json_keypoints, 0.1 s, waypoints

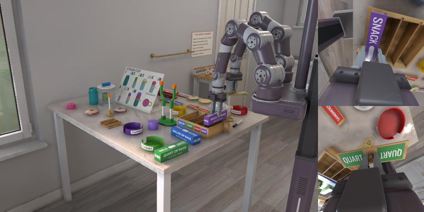R 355 -302 1068, 1 1 -100, -70 -72 -1, 17. L 352 19 1013, 0 1 -100, 96 -26 0, 33. Base. Camera -141 1496 1555, 49 -82 -32, -86 -51 0
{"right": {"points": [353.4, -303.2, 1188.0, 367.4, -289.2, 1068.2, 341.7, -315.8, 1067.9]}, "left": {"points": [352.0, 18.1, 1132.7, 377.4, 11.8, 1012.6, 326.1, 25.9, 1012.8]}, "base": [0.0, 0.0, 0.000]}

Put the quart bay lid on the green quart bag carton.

{"right": {"points": [353.4, -303.1, 1188.3, 365.3, -291.4, 1068.5, 343.8, -313.6, 1068.2]}, "left": {"points": [353.1, 16.7, 1095.4, 376.7, 10.9, 975.2, 328.5, 24.3, 975.6]}, "base": [0.1, -0.8, 0.000]}
